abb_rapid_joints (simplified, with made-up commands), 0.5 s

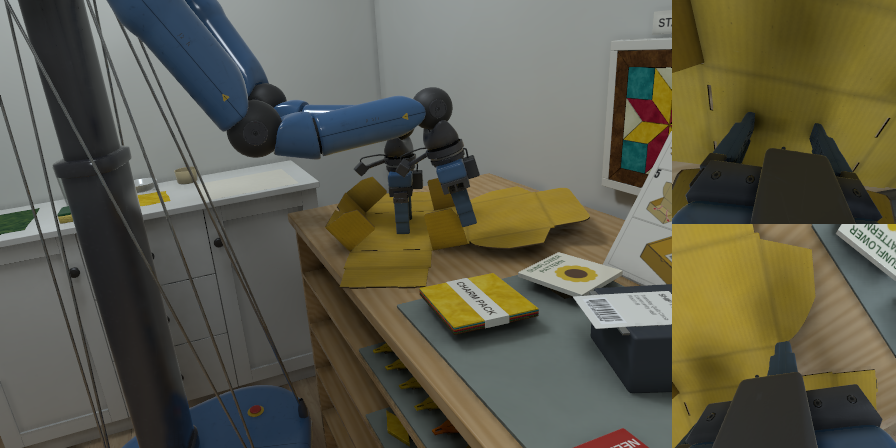R joints -7 23 72 -5 -81 20, 628 -166 66, 26 -6 -96, -22 -98 0, 0. L joints -26 25 62 0 -87 12, 529 0 15, 0 0 -100, -23 -97 0, 80. Torso joints 780. Base. Camera 372 -1106 419, 0 94 -33, 99 -4 -10
T_ROB_R: MoveAbsJ [-7.3,23.3,72.4,-5.4,-81.3,20.0], v10, fine, tool0;
T_ROB_R: g_MoveTo 0.0;
T_ROB_L: MoveAbsJ [-25.5,24.7,62.3,0.0,-87.1,12.5], v10, fine, tool0;
T_ROB_L: g_MoveTo 80.2;
Set_torso [779.8];
Set_base [0.0,0.0,0.0];

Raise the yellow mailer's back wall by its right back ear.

T_ROB_R: MoveAbsJ [-10.1,14.0,90.4,-7.3,-87.2,22.0], v150, fine, tool0;
T_ROB_L: MoveAbsJ [-25.4,25.2,59.6,0.2,-84.9,12.3], v30, fine, tool0;
T_ROB_L: g_MoveTo 80.4;
Set_torso [778.6];
Set_base [-0.1,0.1,0.0];
